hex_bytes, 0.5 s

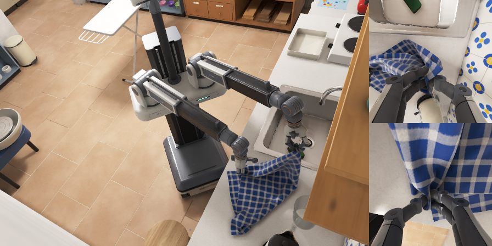R 58 1394 733, 0 100 1, -19 1 -98, 2, tips 0 -13 146, 12 5 147, -12 6 148. L 313 1179 703, 16 96 -23, 86 -25 -45, 0, tips 0 4 144, 12 -10 145, -12 -9 146. Camera 2336, -14 78 61, 98 17 0

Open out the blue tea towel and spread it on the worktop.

77E722551A498218DCFFF8008008008008008008008008007308AD5266DF773801FFF800800800800800800800800800
